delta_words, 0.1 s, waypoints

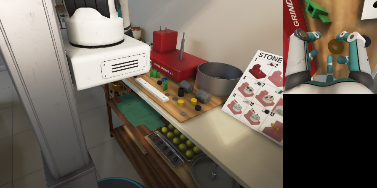R 15 467 1064, 43 90 5, -80 35 49, 62, tips 0 -49 146, 39 -13 146, 16 22 108, -24 33 147, -47 -15 147. Base. Camera 1347, 0 53 85, 100 0 0

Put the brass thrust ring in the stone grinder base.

R down 6 near 1 tipaway 0 close 1t500500500i501500500m500500501r500500500l500500500 B500500500
